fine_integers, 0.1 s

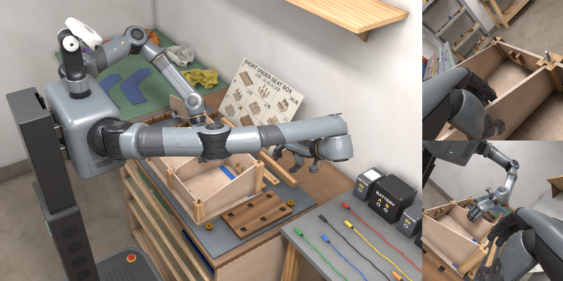R 545 -447 301, -5 31 -95, -17 93 31, 46, tips 17 16 123, 26 78 125, 6 78 125, -13 40 66. L 431 -98 123, 0 -2 -100, 19 98 -2, 24, tips 17 -26 124, 25 -67 124, 6 -67 125, -14 -67 121. Base. Camera -204 -1165 1196, 42 66 -62, 84 -54 1
54541,-44732,30062,2712,-30721,-4950,4582,1722,1566,12331,2635,7783,12488,560,7813,12485,-1311,4029,6647,43150,-9824,12253,2957,31260,-369,2427,1684,-2620,12367,2533,-6676,12420,560,-6719,12474,-1440,-6735,12092,0,0,0

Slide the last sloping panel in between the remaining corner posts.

54536,-44722,30064,2711,-30721,-4948,4569,1713,1586,12330,2660,7784,12486,560,7759,12479,-1322,4028,6658,43170,-9839,12536,2957,31260,-369,2428,1701,-2666,12365,2522,-6667,12421,560,-6728,12471,-1472,-6762,12101,4,-3,-1
